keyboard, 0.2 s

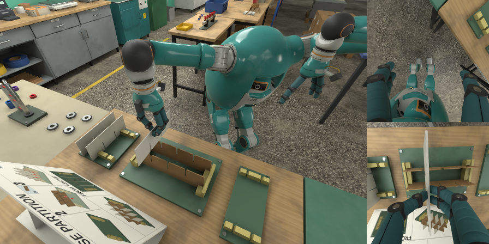R -86 409 401, 7 100 -3, 90 -8 -43, 0, tips 0 -6 144, 12 7 146, -12 7 146. L 430 379 548, 0 100 0, -94 0 -33, 126, tips 0 75 145, 12 -74 147, -12 -74 147. Base. Camera 602, 1 68 73, 100 -2 0

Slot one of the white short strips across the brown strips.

R> d42 f2 s18 l1
